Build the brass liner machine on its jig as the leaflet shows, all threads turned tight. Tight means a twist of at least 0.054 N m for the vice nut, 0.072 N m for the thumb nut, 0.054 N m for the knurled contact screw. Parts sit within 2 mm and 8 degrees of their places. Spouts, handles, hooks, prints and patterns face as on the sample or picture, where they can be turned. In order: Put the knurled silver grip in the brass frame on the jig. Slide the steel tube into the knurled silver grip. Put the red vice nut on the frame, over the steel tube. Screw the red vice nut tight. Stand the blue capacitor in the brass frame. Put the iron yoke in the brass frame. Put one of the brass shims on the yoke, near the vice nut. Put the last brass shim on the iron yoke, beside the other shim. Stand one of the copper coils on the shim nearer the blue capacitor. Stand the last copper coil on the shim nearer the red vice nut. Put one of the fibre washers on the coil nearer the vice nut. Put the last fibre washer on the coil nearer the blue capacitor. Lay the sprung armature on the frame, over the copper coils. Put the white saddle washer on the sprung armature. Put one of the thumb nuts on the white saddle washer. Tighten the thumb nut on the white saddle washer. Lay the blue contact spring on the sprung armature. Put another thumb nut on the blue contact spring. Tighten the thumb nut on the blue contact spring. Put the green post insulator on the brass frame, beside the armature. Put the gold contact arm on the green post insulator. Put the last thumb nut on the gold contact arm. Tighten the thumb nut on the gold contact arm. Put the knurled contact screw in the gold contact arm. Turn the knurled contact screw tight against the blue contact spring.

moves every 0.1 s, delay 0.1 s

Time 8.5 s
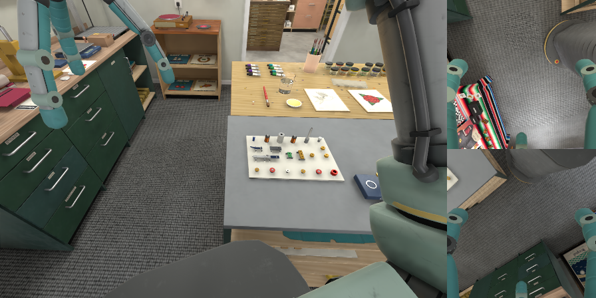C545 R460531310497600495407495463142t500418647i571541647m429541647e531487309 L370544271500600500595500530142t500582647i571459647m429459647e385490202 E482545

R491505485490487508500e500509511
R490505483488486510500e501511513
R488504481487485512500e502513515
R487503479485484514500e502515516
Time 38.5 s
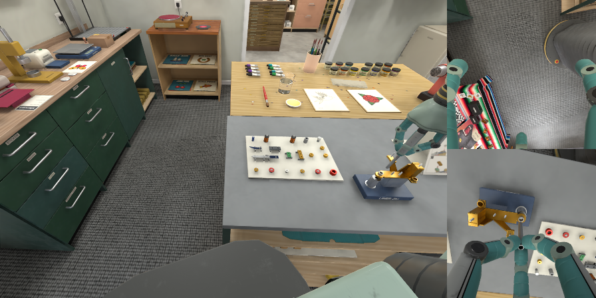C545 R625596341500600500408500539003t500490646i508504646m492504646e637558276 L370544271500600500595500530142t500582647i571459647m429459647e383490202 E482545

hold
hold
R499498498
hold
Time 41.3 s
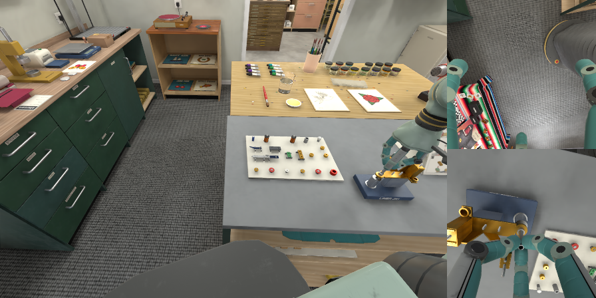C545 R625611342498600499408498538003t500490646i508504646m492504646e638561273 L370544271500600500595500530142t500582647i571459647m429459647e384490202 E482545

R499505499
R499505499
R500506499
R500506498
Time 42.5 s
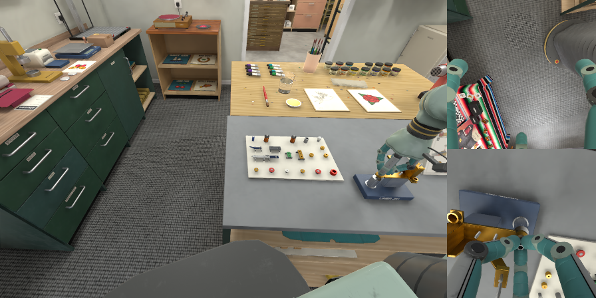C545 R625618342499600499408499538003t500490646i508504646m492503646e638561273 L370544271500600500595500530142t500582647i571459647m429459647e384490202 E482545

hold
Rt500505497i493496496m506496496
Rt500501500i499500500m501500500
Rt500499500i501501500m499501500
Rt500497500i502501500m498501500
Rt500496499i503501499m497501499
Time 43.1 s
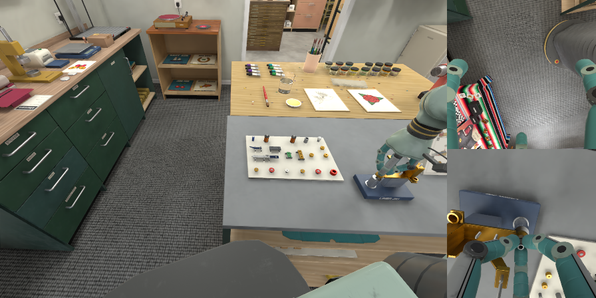C545 R625618342499600499408499538007t500488646i509505647m490505646e638561273 L370544271500600500595500530142t500582647i571459647m429459647e384490202 E482545

Rt500496500i503502500m497502500
Rt500498500i504502500m496502500
Ri503502500m497502500
R499495499t500499500i503502500m498502500
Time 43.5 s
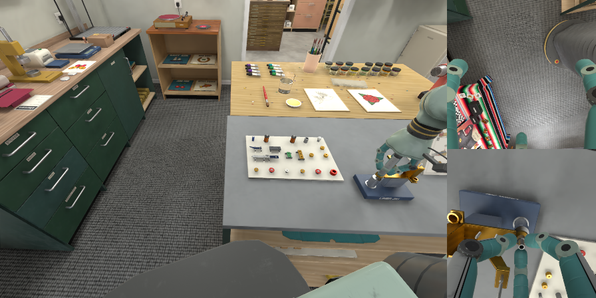C545 R625618342499600499408499538014t500484646i513507646m487506646e638562273 L370544271500600500595500530142t500582647i571459647m429459647e384490202 E482545

R499487498t500499501
R497480497
R493474496
R490475495
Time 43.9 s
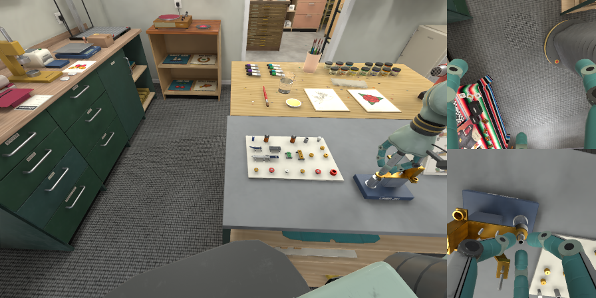C545 R624614341499600499408499538017t500483647i515508646m486508646e638561273 L370544271500600500595500530142t500582647i571459647m429459647e384490202 E482545

R490477495
R492484495
R496490496
hold
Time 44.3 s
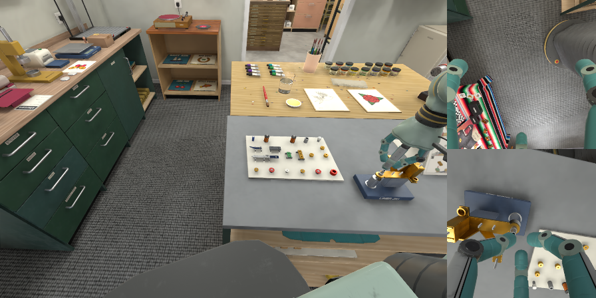C545 R621607340499600499408499538018t500483647i515508646m485508646e638560273 L370544271500600500595500530142t500582647i571459647m429459647e384490202 E482545

hold
hold
R492504505t500495500i504503501m495503501
R483509512500501500500
R468514523501502500500
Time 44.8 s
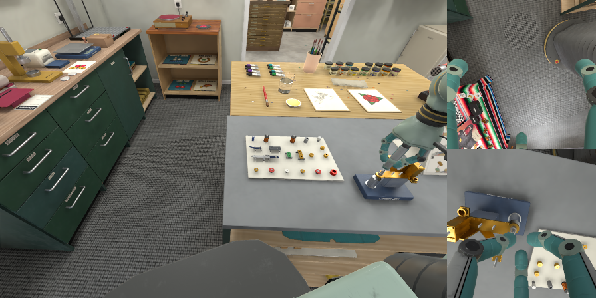C545 R621607340499600499408499538019t500482647i516509646m485508646e638560273 L370544271500600500595500530142t500582647i571459647m429459647e384490202 E482545

R459518530501504499500i502501500m499501500
R456528532501504499500
R461538528501504499500
R471544521501503500500
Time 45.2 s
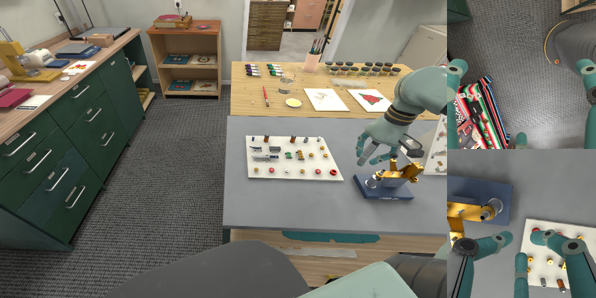C545 R609613350499600499409500542027t500478647i519511647m481511647e634555284 L370544271500600500595500530142t500582647i571459647m429459647e384490202 E482545

R480543513501503500500e487495525 Le500500500
R489535506
R496524502
R499513500
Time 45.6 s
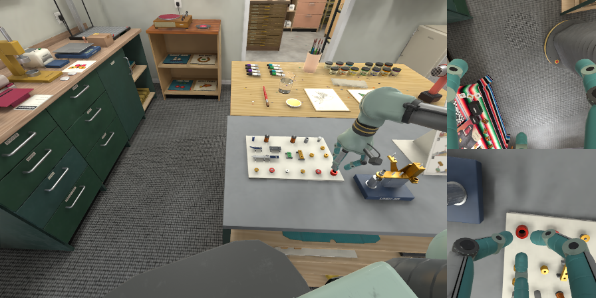C545 R600630356500600499411500545028t500478647i519511647m481511647e629553294 L370544271500600500595500530142t500582647i571459647m429459647e384490201 E482545

hold
hold
hold
hold
R500500498501500500500
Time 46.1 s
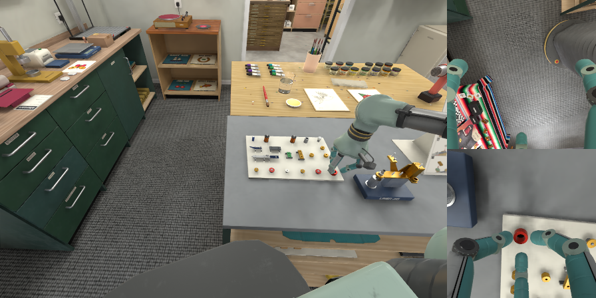C545 R600632356500600500411500545028t500478647i519511647m481511647e629554295 L370544271500600500595500530142t500582647i571459647m429459647e384490202 E482545

R500503498
R500505498
R500506499
R500506499
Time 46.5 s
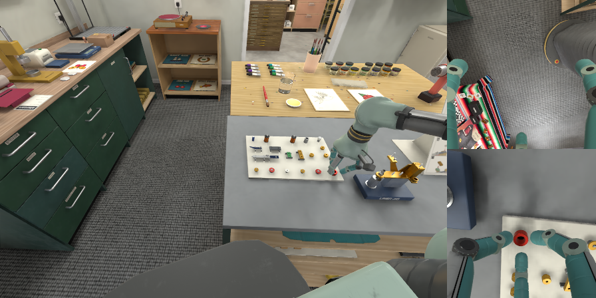C545 R600634356500600501411500545028t500478647i519511647m481511647e629554295 L370544271500600500595500530142t500582647i571459647m429459647e384490202 E482545

R500506499
R500506499
R500505499
R500503499
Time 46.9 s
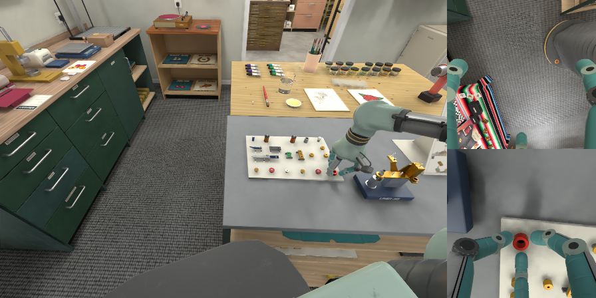C545 R600637356500600500411500545028t500478647i519511647m481511647e629554296 L370544271500600500595500530142t500582647i571459647m429459647e384490202 E482545

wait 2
Rt500501500i499499500m501499500
Rt500505500i495497500m505497500
hold
Rt500505500i495497500m505497500
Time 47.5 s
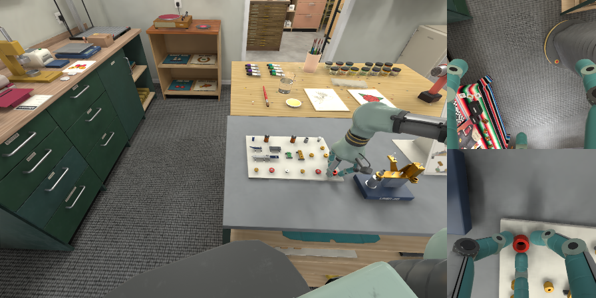C545 R600637356500600500411500545022t500481647i517510647m483509647e629554296 L370544271500600500595500530142t500582647i571459647m429459647e384490202 E482545

Rt500505500i495497500m505497500
Rt500503499i496498498m504498498
Rt500506497i492496495m508495495
Rt500509495i488493493m512493493
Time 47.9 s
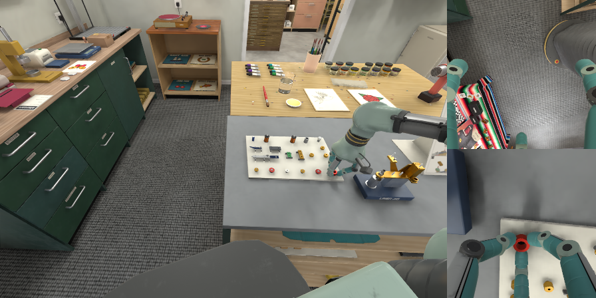C545 R600637356500600501411500545018t500483647i515508648m486508648e629554296 L370544271500600500595500530142t500582647i571459647m429459647e384490202 E482545

hold
hold
R500489499i490493494
R500478498
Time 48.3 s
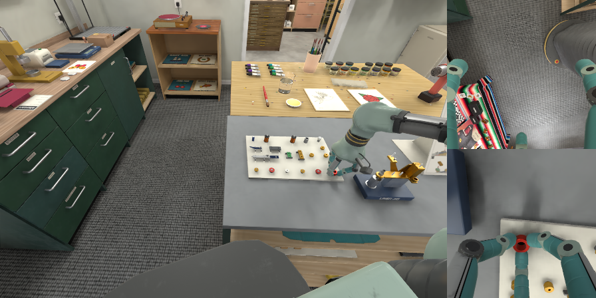C545 R600637356500600500411500545016t500484647i514508646m486508647e629554296 L370544271500600500595500530142t500582647i571459647m429459647e384490202 E482545

R504462494
R509453487
R515448480
R520449473
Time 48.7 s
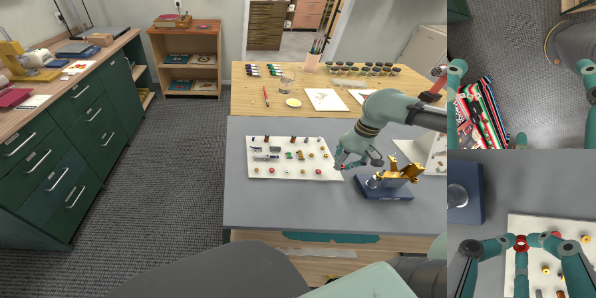C545 R603623353500600501411499545016t500484647i514508646m487508647e632554289 L370544271500600500595500530142t500582647i571459647m429459647e384490201 E482545

R525452469
R528457466500501500500
R532465464
R535475466
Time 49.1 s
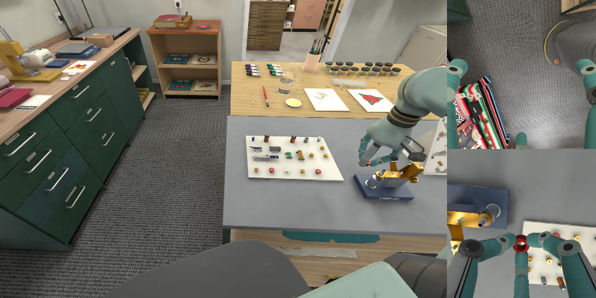C545 R610609344499600501411499545016t500484647i514508646m487508647e636557279 L370544271500600500595500530142t500582647i571459647m429459647e384490202 E482545

R534494481
R528510498i490494495m510492494
R520519510
R513516511
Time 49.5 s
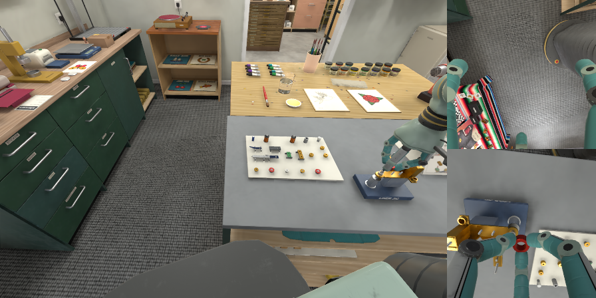C545 R622608339499600501411499546016t500484647i514508646m486507647e638561271 L370544271500600500595500530142t500582647i571459647m429459647e383490202 E482545

R506509507
hold
hold
hold
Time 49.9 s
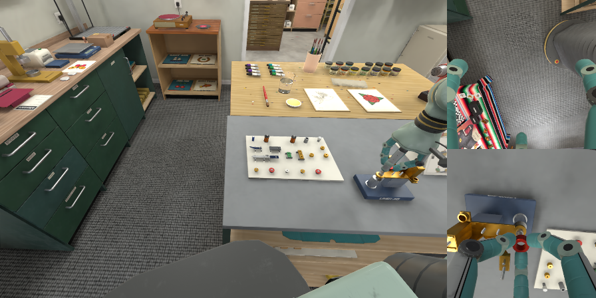C545 R624611341500600501411499546016t500484647i514508646m486507647e638561272 L370544271500600500595500530142t500582647i571459647m429459647e384490202 E482545

Ri491493495m510493494
hold
hold
hold
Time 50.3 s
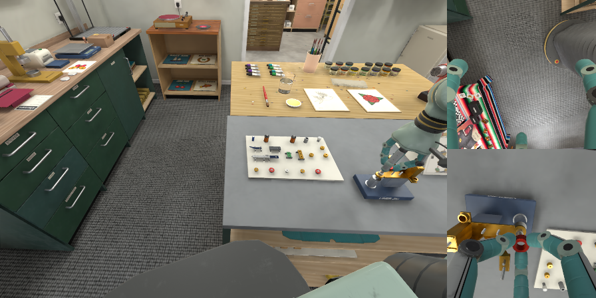C545 R624611341500600501411499546016t500483647i514508646m486507646e638561272 L370544271500600500595500530142t500582647i571459647m429459647e384490202 E482545

R499499499
hold
hold
R499498499
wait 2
R500500499500500499500
R500502500499500498500
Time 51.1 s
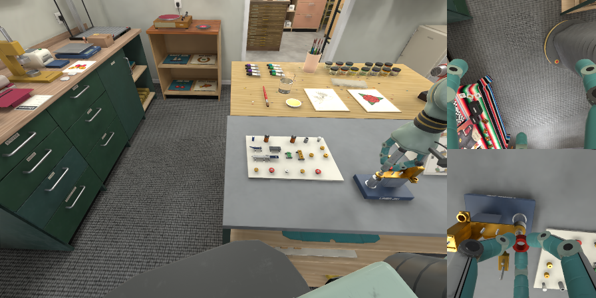C545 R624611341500600501411499546016t500483647i514508646m486507646e638561272 L370544271500600500595500530142t500582647i571459647m429459647e384490202 E482545

R501504501499501497500
R501505501
R501505501499501498500
R500505500
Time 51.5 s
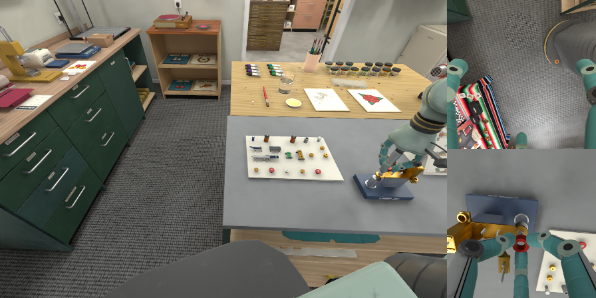C545 R624613341502600500412502547016t500483647i514508646m486507646e638560273 L370544271500600500595500530142t500582647i571459647m429459647e384490202 E482545

R499505499500500499500
R500506499t500510495i492493495m509493495
R500506498
R500506499
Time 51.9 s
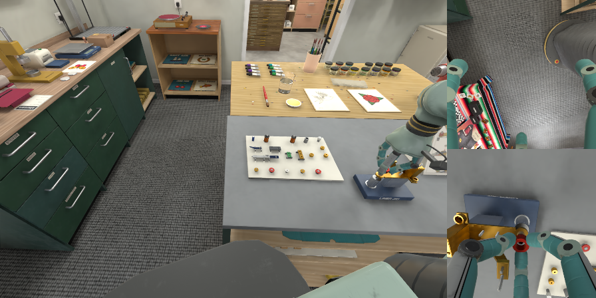C545 R624615342503600499412503547016t500483647i514507646m486507646e638560273 L370544271500600500595500530142t500582647i571459647m429459647e384490202 E482545

R499506498
R499506499
R500505499
R500504499
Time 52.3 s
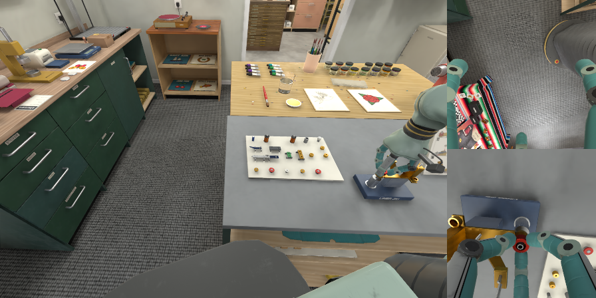C545 R624618342504600499412503547016t500483646i514507646m487507646e638561273 L370544271500600500595500530142t500582647i571459647m429459647e384490202 E482545

R500498499
hold
hold
hold
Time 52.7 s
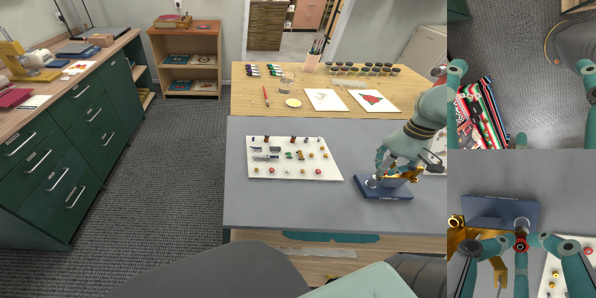C545 R624618342504600499412503547016t500483646i514507646m487507646e638560273 L370544271500600500595500530142t500582647i571459647m429459647e384490202 E482545

hold
hold
hold
R501498499501500502500
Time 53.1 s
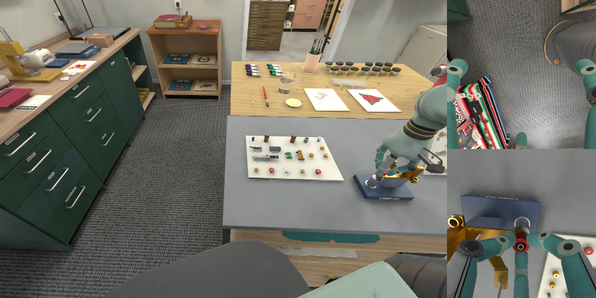C545 R624618342503600499412503547016t500483646i514507646m487507646e638560273 L370544271500600500595500530142t500582647i571459647m429459647e384490202 E482545

R501499499
R501499499501500502500
R499499499
hold
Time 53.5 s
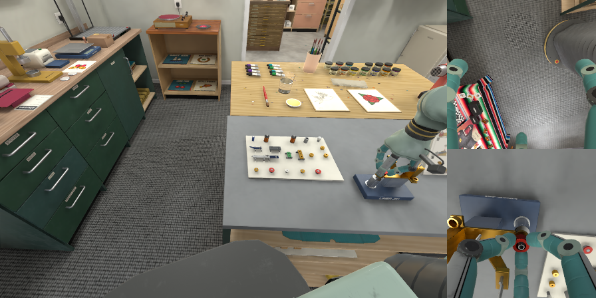C545 R624618342501600500412501547016t500483646i514507646m487507646e638561272 L370544271500600500595500530142t500582647i571459647m429459647e384490202 E482545

R499499498
R500499498
R501500498
R500500499
R500501499
hold
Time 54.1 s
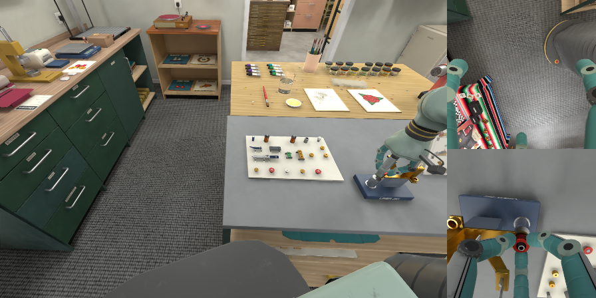C545 R625618342501600500412501547016t500484646i514507646m487508646e638561272 L370544271500600500595500530142t500582647i571459647m429459647e384490202 E482545

R499500499
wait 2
Ri492494496m508492495
hold
Rt500505498i496497498m504496498
Rt500501500i499500500m501500500
Rt500499500i501501500m499501500
Rt500497500i502501500m498501500
Rt500496500i504502500m497502500
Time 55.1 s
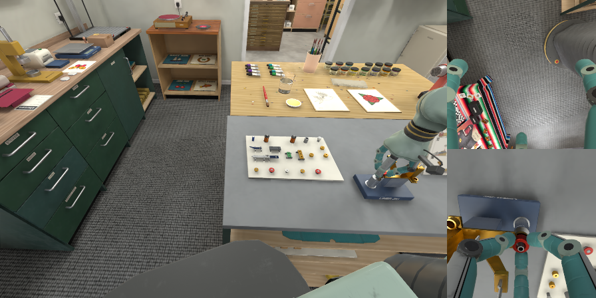C545 R624619342501600500412501547018t500482647i515508647m486508647e638561273 L370544271500600500595500530142t500582647i571459647m429459647e384490202 E482545

Rt500495500i505503500m494503500
Rm495503500
hold
Rm499501500
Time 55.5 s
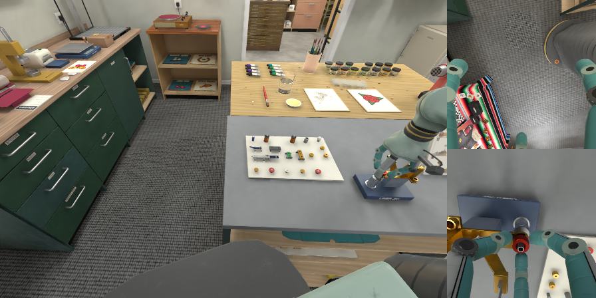C545 R624619342501600500412501547030t500477647i520511646m480511647e638561272 L370544271500600500595500530142t500582647i571459647m429459647e384490202 E482545

hold
R500498499502498498500
R499498498506495494500
R498498497509491490500
R497498496511489487500
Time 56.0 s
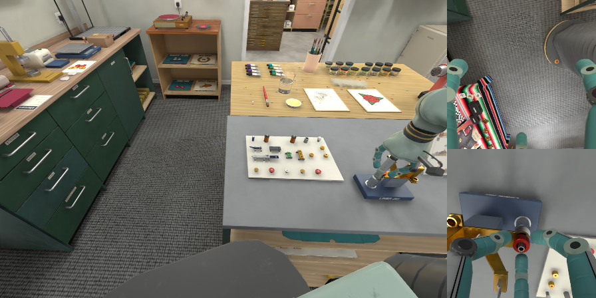C545 R624619342505600504410503544031t500476647i520511646m480512647e638561271 L370544271500600500595500530142t500582647i571459647m429459647e384490202 E482545

R497498496511489486500
R498499497510491487500
R498499498507493491500
hold
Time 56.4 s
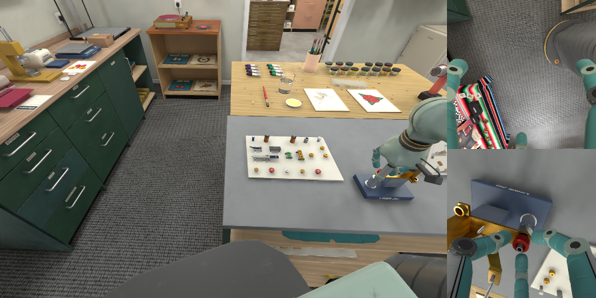C545 R624619341520596518407513533031t500476647i520511646m480512647e639564266 L370544271500600500595500530142t500582647i571459647m429459647e384490202 E482545

hold
hold
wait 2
R501498498
hold
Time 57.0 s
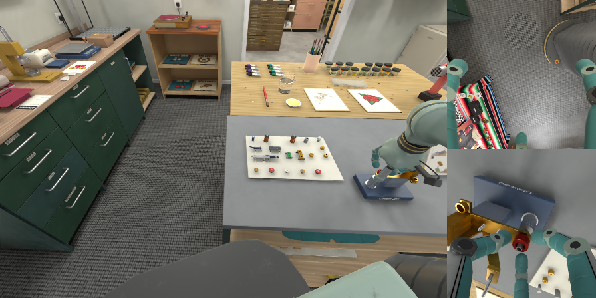C545 R624619341521596520406514531031t500476647i520511646m480512647e639564265 L370544271500600500595500530142t500582647i571459647m429459647e384490202 E482545

R501499498
hold
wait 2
R495500502
R490501504
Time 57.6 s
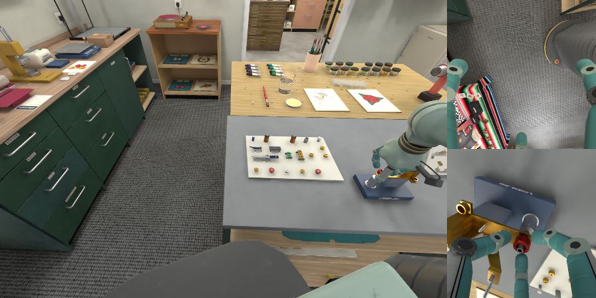C545 R624619341521596520406514531031t500476647i520511646m480512647e639564265 L370544271500600500595500530142t500582647i571459647m429459647e384490202 E482545

R490501502500500499500
R493500497e500502501
R494499493
R493498491t500504499
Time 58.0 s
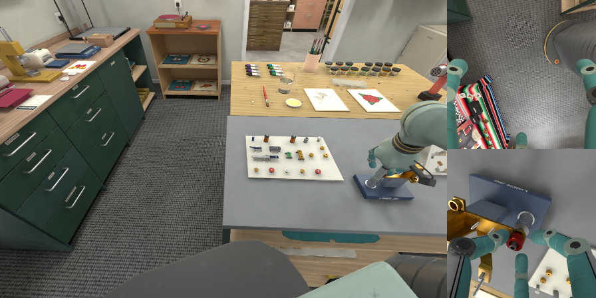C545 R622620342522595520406515531033t500474648i520511646m480512647e639563267 L370544271500600500595500530142t500582647i571459647m429459647e384490202 E482545

R492498491
R491498493t500506498
R489498496
R490498497t500506498
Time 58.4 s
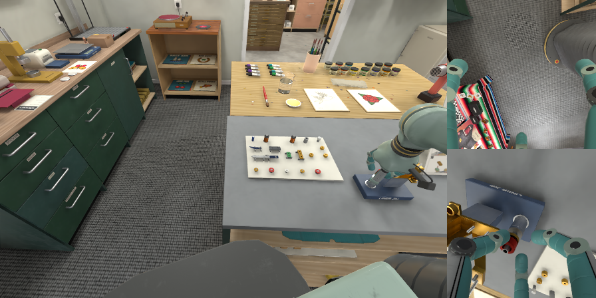C545 R619620339522596520406515532032t500475647i520511646m480512647e639564266 L370544271500600500595500530142t500582647i571459647m429459647e383490202 E482545

R502498490
R514499482
R517499484
R510499494t500498501
